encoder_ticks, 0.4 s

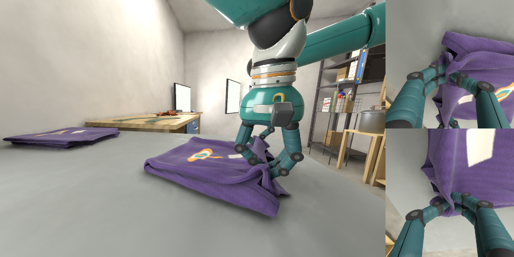R joints 87 101 -67 108 96 -79 -10, 454 -436 51, 1 -6 -100, 77 64 -3, 0, tips 0 -7 142, 12 9 144, -12 10 144. L joints 146 -1 -98 78 -66 58 142, 315 -270 52, 6 -13 -99, 77 63 -3, 0, tips 0 8 141, 12 -9 145, -12 -10 145. Torso joints 386. Base. Head -28 10. Camera 178 -44 167, 87 -46 -17, -47 -88 0
3033,3198,1283,3277,3138,1147,1933,0,0,-7,142,12,9,144,-12,10,144,3705,2035,934,2938,1298,2708,3664,0,0,8,141,12,-9,145,-12,-10,145,386,0,0,2048,1729,2163

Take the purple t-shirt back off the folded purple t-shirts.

3006,3244,1276,3314,3149,1193,1914,0,0,16,127,12,-11,134,-12,-10,134,3722,2012,931,2955,1285,2685,3714,0,0,-15,127,12,12,134,-12,11,134,386,0,0,2048,1731,2163
